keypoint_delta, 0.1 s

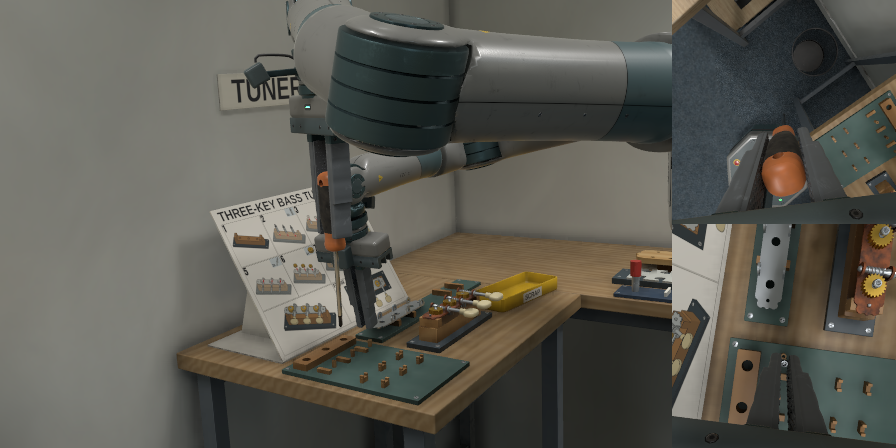R 29 414 1252, 12 98 17, 81 0 -59, 8. L -13 176 913, 1 100 0, -44 0 90, 33. Base. Camera 475, -1 19 98, 100 6 0

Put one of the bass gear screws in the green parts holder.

R501520499506500496493500505 L500500500505499491496499509 B500500500
